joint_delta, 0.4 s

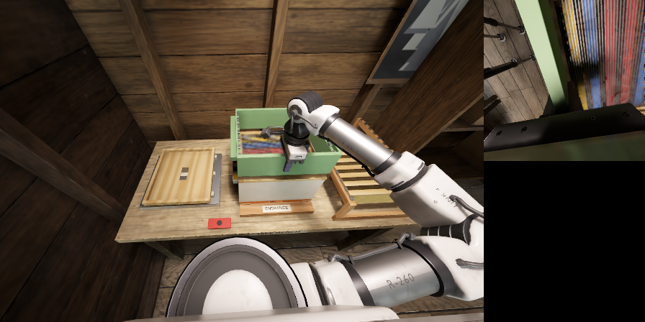R joints 88 95 -78 122 -78 98 -54, 594 -177 296, -2 0 -100, 100 -1 -2, 14. Torso joints 684. Base. Camera 248 -5 732, 65 -4 -76, -5 -100 0

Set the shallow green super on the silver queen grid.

R515485489516471479495486 B500500500
